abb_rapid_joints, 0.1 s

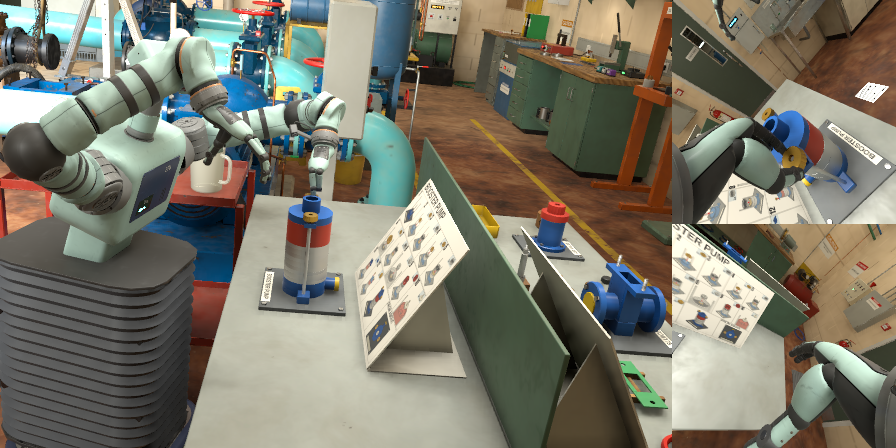R joints 154 99 -92 109 138 -121 96, 470 -330 356, 0 0 -100, 97 -26 0, 81, tips 13 -23 96, 18 100 97, 3 101 98. L joints 112 56 -65 96 134 -79 12, 530 19 216, 0 0 -100, -21 98 0, 12, tips 16 -23 104, 12 -56 105, 6 -38 53. Torso joints 125. Base. Camera 850 -1354 690, -17 92 -36, 97 22 10
T_ROB_R: MoveAbsJ [153.9,98.8,-92.0,109.5,137.7,-120.9,95.6], vmax, fine, tool0;
T_ROB_R: g_MoveTo 80.6;
T_ROB_R: Set_thumb [12.7,-22.7,96.4];
T_ROB_R: Set_index [18.0,100.3,96.9];
T_ROB_R: Set_middle [3.4,101.3,98.4];
T_ROB_L: MoveAbsJ [112.4,55.9,-64.5,95.6,134.1,-78.9,11.8], vmax, fine, tool0;
T_ROB_L: g_MoveTo 11.6;
T_ROB_L: Set_thumb [15.8,-22.9,103.8];
T_ROB_L: Set_index [12.3,-56.5,104.7];
T_ROB_L: Set_middle [5.7,-37.7,52.6];
Set_torso [125.2];
Set_base [0.0,0.0,0.0];

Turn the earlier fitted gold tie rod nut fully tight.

T_ROB_R: MoveAbsJ [154.0,99.0,-91.9,109.7,137.8,-121.0,95.7], vmax, fine, tool0;
T_ROB_R: Set_thumb [12.8,-22.5,96.5];
T_ROB_R: Set_index [18.1,100.1,97.0];
T_ROB_R: Set_middle [3.4,101.4,98.3];
T_ROB_L: MoveAbsJ [112.5,55.8,-64.5,95.9,134.4,-79.0,11.7], vmax, fine, tool0;
T_ROB_L: g_MoveTo 0.0;
T_ROB_L: Set_thumb [13.7,-60.0,84.7];
T_ROB_L: Set_index [19.3,-18.5,82.7];
T_ROB_L: Set_middle [5.7,-37.7,52.5];
Set_base [0.0,0.1,0.0];
